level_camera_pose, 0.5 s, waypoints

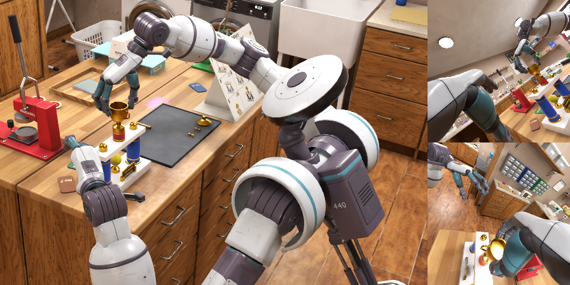R -224 810 1559, -1 100 0, -82 -1 -57, 58, tips 21 18 153, 34 97 154, 9 97 154. L -286 859 1271, -38 66 65, 33 75 -57, 119, tips 21 14 152, 30 -130 154, 6 -130 154. Base. Camera 1081, 4 51 86, 100 -8 0
R444703640499600500418499443058t500500500i500500500m500500500 L429715568462566565533575443119t500500500i500500500m500500500 B500500500

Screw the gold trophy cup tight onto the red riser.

R444703640499600500418500443035t502527495i499487499m499486497
